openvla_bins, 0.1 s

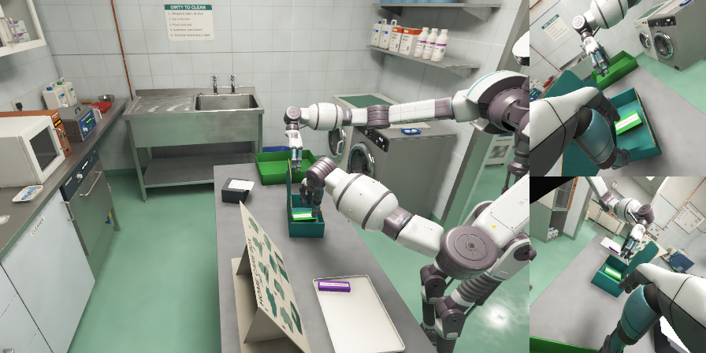R 157 -62 1521, -1 93 36, -4 36 -93, 119, tips 22 -14 152, 30 129 154, 6 130 155. L 184 121 1207, -1 86 50, 19 49 -85, 63, tips 21 -17 153, 30 -99 155, 6 -101 154. Base. Camera 843, 1 -87 -50

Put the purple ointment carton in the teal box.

128 128 128 128 128 128 255 128 128 128 128 128 128 128 128 128 131 137 109 128 124 127 124 128 129 128 128 127 128 128 128 128 128 128 128
